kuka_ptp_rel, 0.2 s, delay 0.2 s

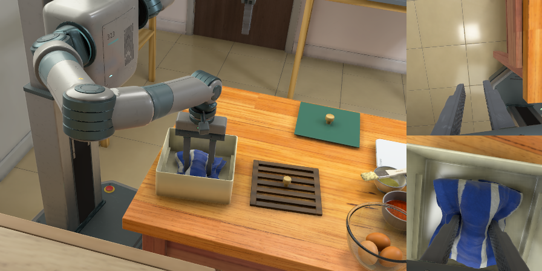R joints 108 46 -109 123 -83 78 -33, 500 -214 31, 0 0 -100, -95 -30 0, 52. L joints 119 83 -92 127 -71 108 -120, 386 449 162, 0 0 -100, 22 -98 0, 32. Torso joints 651. Base. Camera 886 -1200 917, -29 75 -59, 91 40 7

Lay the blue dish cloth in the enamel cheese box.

R: GRIP(75.6)
